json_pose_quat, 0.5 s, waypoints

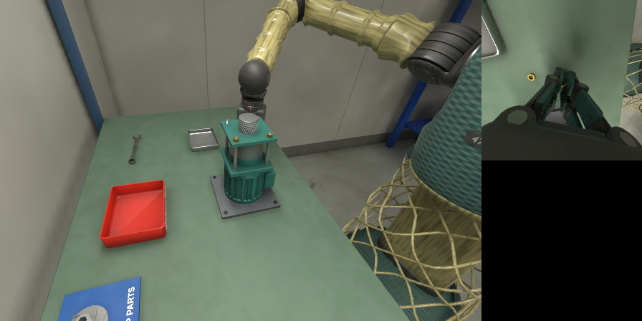R 552 -402 798, -1 0 -100, -81 59 1, 8. Camera 869 151 1234, -37 -70 -61, -90 43 5
{"arm": {"position": [0.552, -0.402, 0.798], "rotation": [0.005, 0.453, -0.892, -0.001], "gripper": 0.008}}

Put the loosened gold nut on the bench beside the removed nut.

{"arm": {"position": [0.552, -0.402, 0.776], "rotation": [0.002, 0.433, -0.901, 0.001], "gripper": 0.000}}
